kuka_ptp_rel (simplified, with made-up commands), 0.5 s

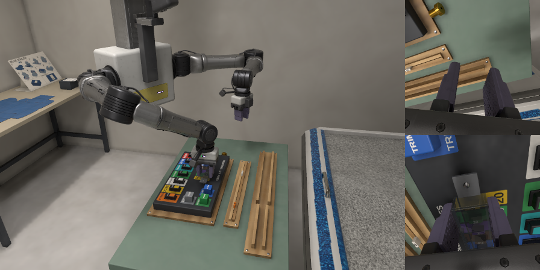R joints 98 18 -121 101 -88 60 139, 486 -55 60, 1 0 -100, -86 -51 0, 37. L joints 90 59 -92 125 -91 89 -113, 419 250 179, 0 0 -100, 0 100 0, 33. Torso joints 362. Base. Camera 1185 -758 705, -64 63 -44, 71 70 -2

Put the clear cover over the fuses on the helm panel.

R: PTP_REL {A1 -0.93, A2 -0.21, A3 -0.31, A4 -0.62, A5 -0.56, A6 -0.46, A7 -0.07}
R: GRIP(48.5)
